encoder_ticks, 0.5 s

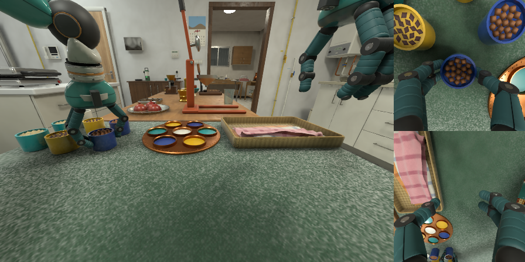R joints 108 81 -67 123 104 -92 -113, 424 -217 168, 0 0 -100, -100 -1 0, 71, tips 0 -45 145, 12 44 146, -12 44 147. L joints 125 69 -114 111 -95 63 23, 514 249 34, 16 15 -98, 70 -72 1, 50, tips 0 33 145, 12 -35 146, -12 -33 147. Torso joints 397. Base. Head 0 22. Camera 190 0 181, 93 0 -38, 0 -100 0
3282,2967,1287,3442,3229,998,767,71,0,-45,145,12,44,146,-12,44,147,3473,2838,745,3315,964,2764,2305,50,0,33,145,12,-35,146,-12,-33,147,397,0,0,2048,2047,2299

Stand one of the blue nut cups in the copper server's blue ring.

3281,2967,1287,3442,3229,998,767,72,0,-45,145,12,44,146,-12,44,147,3503,2856,764,3323,997,2799,2284,35,0,21,142,12,-24,145,-12,-22,145,397,0,0,2048,2048,2297
